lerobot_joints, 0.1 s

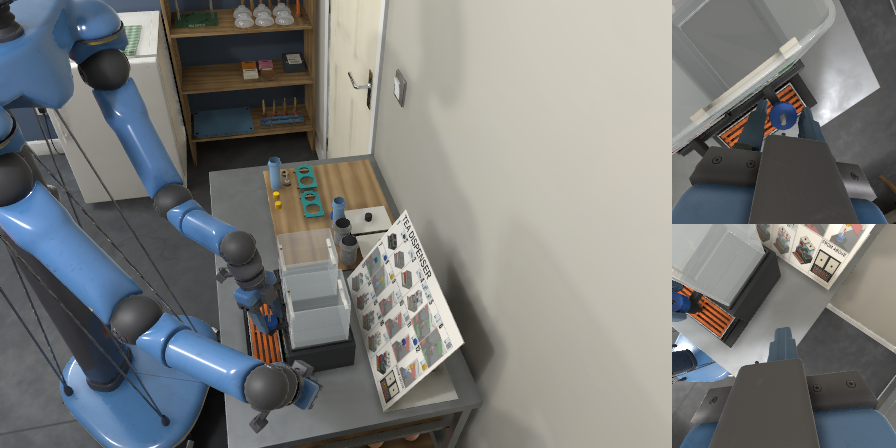R joints 23 45 60 35 -101 -80, 684 -333 199, 24 52 -82, 91 -42 0, 0. L joints -40 33 78 -5 -94 14, 555 -163 161, 28 -14 -95, -43 -90 0, 44. Torso joints 710. Base. Camera 785 -861 1194, -8 71 -70, 99 14 3
{"right_j1.pos": 22.9, "right_j2.pos": 44.6, "right_j3.pos": 59.5, "right_j4.pos": 35.5, "right_j5.pos": -100.5, "right_j6.pos": -80.3, "right_grip.pos": 0, "left_j1.pos": -40.3, "left_j2.pos": 33.4, "left_j3.pos": 78.1, "left_j4.pos": -4.6, "left_j5.pos": -93.7, "left_j6.pos": 13.6, "left_grip.pos": 47, "t1.pos": 709.9, "forward.pos": 0.0, "left.pos": 0.0, "turn_left.pos": 0.0}

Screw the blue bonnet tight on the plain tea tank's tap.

{"right_j1.pos": 22.9, "right_j2.pos": 44.6, "right_j3.pos": 59.5, "right_j4.pos": 35.5, "right_j5.pos": -100.5, "right_j6.pos": -80.3, "right_grip.pos": 0, "left_j1.pos": -42.4, "left_j2.pos": 35.1, "left_j3.pos": 75.1, "left_j4.pos": -10.5, "left_j5.pos": -94.9, "left_j6.pos": 32.9, "left_grip.pos": 52, "t1.pos": 709.9, "forward.pos": 0.0, "left.pos": -0.1, "turn_left.pos": 0.0}
